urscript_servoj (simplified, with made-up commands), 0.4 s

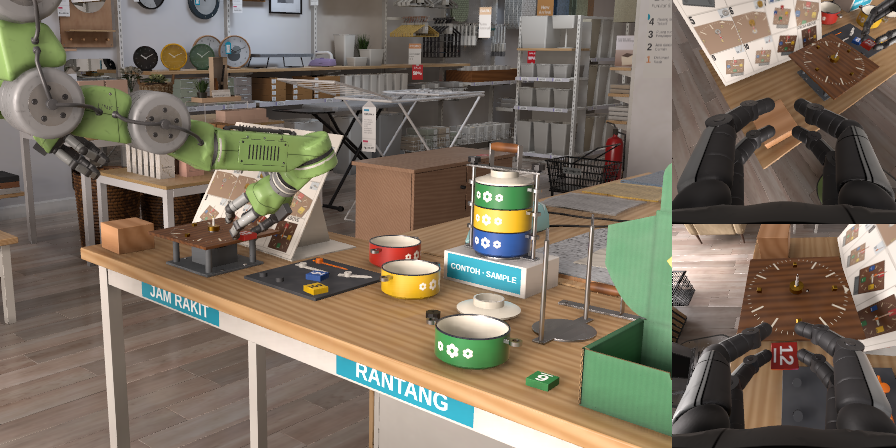R joints 23 8 57 17 89 -117 26, 567 -199 111, 14 77 -63, 98 -18 -1, 24, tips 18 -21 146, 18 20 147, -18 23 147, -18 -23 148. L joints 24 -26 73 58 81 -104 55, 559 204 197, 53 -58 -62, -74 -67 0, 21, tips 18 18 147, 18 -18 147, -18 -18 147, -18 18 147. Torso joints 761. Base. Camera -661 -1199 462, 82 52 -22, 54 -84 0
right: servoj([0.4054, 0.1419, 1.0023, 0.3014, 1.5535, -2.0477, 0.4544])
right: rq_move(205)
right: set_thumb([0.018, -0.021, 0.146])
right: set_index([0.018, 0.020, 0.147])
right: set_middle([-0.018, 0.023, 0.147])
right: set_ring([-0.018, -0.023, 0.148])
left: servoj([0.4199, -0.4551, 1.2753, 1.0147, 1.4156, -1.8074, 0.9676])
left: rq_move(213)
left: set_thumb([0.018, 0.018, 0.147])
left: set_index([0.018, -0.018, 0.147])
left: set_middle([-0.018, -0.018, 0.147])
left: set_ring([-0.018, 0.018, 0.147])
set_torso([0.761])
set_base([0.000, 0.000, 0.0000])

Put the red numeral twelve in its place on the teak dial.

right: servoj([0.2365, 0.4356, 0.7405, 0.2453, 1.4726, -1.8335, 0.4327])
right: set_thumb([0.018, -0.020, 0.147])
right: set_index([0.018, 0.021, 0.146])
right: set_middle([-0.018, 0.014, 0.145])
right: set_ring([-0.018, -0.014, 0.144])
left: servoj([0.4207, -0.4555, 1.2754, 1.0147, 1.4170, -1.8081, 0.9670])
left: rq_move(212)
left: set_thumb([0.019, 0.018, 0.146])
left: set_index([0.018, -0.019, 0.146])
left: set_middle([-0.018, -0.019, 0.146])
left: set_ring([-0.018, 0.018, 0.146])
set_base([0.000, 0.000, -0.0001])
